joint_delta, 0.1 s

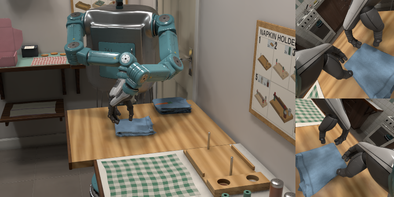R joints 77 -15 -89 71 40 -96 128, 470 141 75, 1 28 -96, 77 -62 -17, 39, tips 15 20 125, 21 74 126, 4 74 126. L joints 63 18 -37 59 67 -93 -57, 562 173 73, -13 16 -98, -14 97 18, 40, tips 15 -19 124, 21 -74 125, 4 -74 125. Torso joints 310. Base. Camera 1968 647 684, -91 -24 -33, -25 97 -1

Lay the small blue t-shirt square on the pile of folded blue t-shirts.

R494513496496503498516501t500500500i500500500m500500500 L516468488440495510472500t500500500i500500500m500500501 B500500500
